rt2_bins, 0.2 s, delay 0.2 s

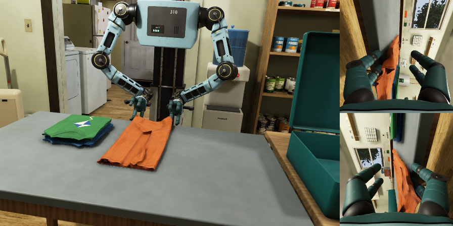R 313 -98 40, 99 0 -13, -13 0 -99, 61, tips 19 -39 131, 19 39 131, -19 38 131, -19 -39 131. L 312 90 41, 99 0 -12, 12 0 99, 59, tips 19 37 131, 19 -38 131, -19 -39 131, -19 38 131. Base. Camera 1447 208 413, -95 -11 -30, -14 99 6

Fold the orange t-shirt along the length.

0 128 128 127 128 128 128 171 128 128 128 128 127 128 128 128 128 128 128 128 128 128 127 128 128 128 173 128 123 128 128 131 128 128 131 128 128 126 128 128 128 128
